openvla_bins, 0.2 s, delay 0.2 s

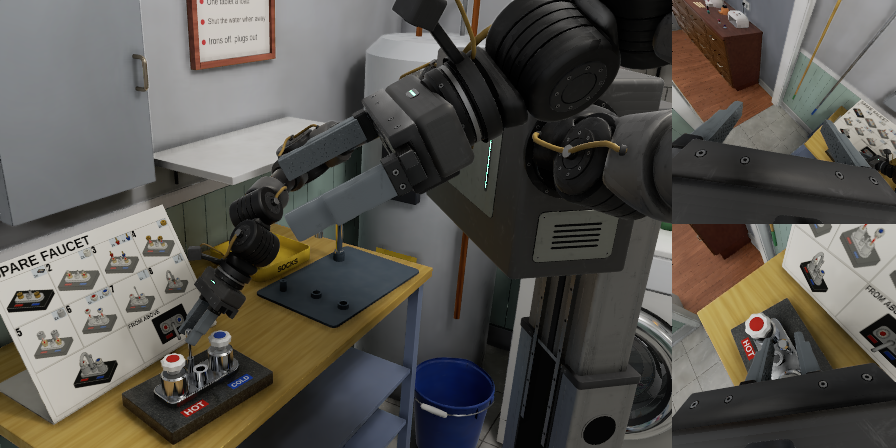R -276 206 1163, -58 81 -4, -52 -33 79, 30. L -27 -27 469, -88 46 9, -12 -41 91, 110. Base. Camera 758, 2 -93 -37

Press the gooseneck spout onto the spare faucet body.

139 114 134 128 129 128 94 128 128 128 128 128 128 255 128 128 128
